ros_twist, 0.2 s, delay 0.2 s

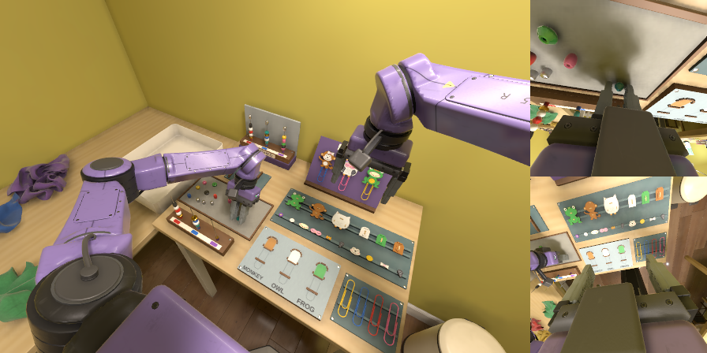R 488 39 286, 0 0 -100, 0 -100 0, 94. L 419 333 11, -42 -1 -91, 2 -100 0, 23. Base. Camera 118 42 654, 57 36 -74, 53 -85 0

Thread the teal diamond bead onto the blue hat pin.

right_twist: {linear: {x: 0.000, y: 0.000, z: 0.000}, angular: {x: 0.00, y: 0.00, z: 0.00}}
right_gripper: {position: 0.094}
left_twist: {linear: {x: -0.003, y: -0.003, z: 0.000}, angular: {x: 0.00, y: 0.00, z: 0.00}}
left_gripper: {position: 0.013}
cmd_vel: {linear: {x: 0.000, y: 0.000}, angular: {z: 0.00}}
